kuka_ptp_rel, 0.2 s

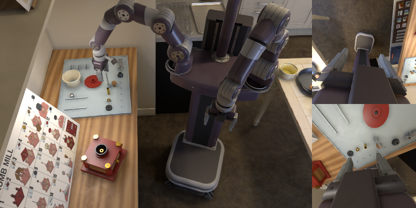R joints 86 33 33 83 2 31 0, 90 -608 183, 2 -1 -100, -100 -4 -1, 72. L joints -25 7 16 117 0 40 24, 345 56 336, 0 0 -100, 0 -100 0, 94. Torso joints 880. Base. Camera 1048 -1 1292, -60 -18 -78, -30 95 0

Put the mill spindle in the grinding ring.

R: PTP_REL {A1 4.52, A2 2.59, A3 -1.36, A4 -3.00, A5 -0.37, A6 1.67, A7 0.60}
L: PTP_REL {A1 0.05, A2 0.03, A3 0.00, A4 -0.03, A5 0.02, A6 0.00, A7 -0.06}
